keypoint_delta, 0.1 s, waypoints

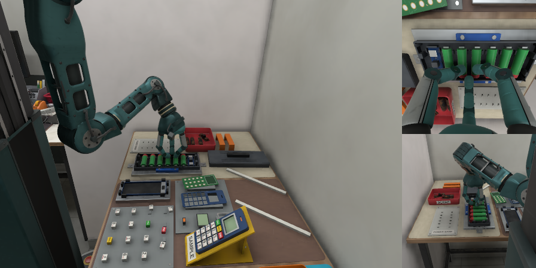R -81 461 717, 1 100 0, -91 1 41, 16, tips 0 -16 151, 14 8 151, -14 8 153. Base. Camera 496, 3 46 89, 100 -5 0

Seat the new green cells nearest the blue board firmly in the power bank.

R500511501504500497495500500t500499501i500500501m500500500 B500500500
